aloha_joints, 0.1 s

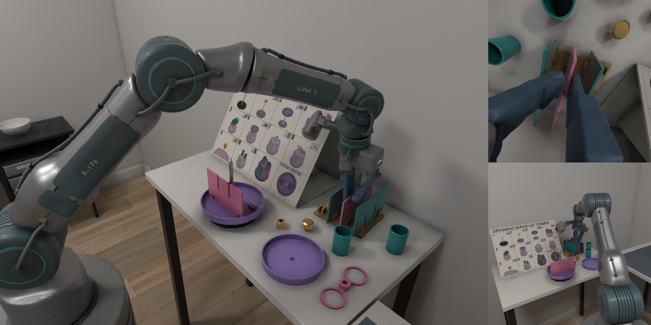R joints 18 40 69 4 63 -29, 691 -205 893, 13 2 -99, -15 99 0, 10. Torso joints 21. Base. Camera 98 -618 1370, 49 72 -49, 82 -57 -2
[0.323, 0.703, 1.211, 0.068, 1.105, -0.501, 0.11, 0.021, 0.000, 0.000, 0.000]

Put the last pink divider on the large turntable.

[0.325, 0.714, 1.225, 0.071, 1.079, -0.507, 0.11, 0.021, 0.000, 0.000, 0.000]
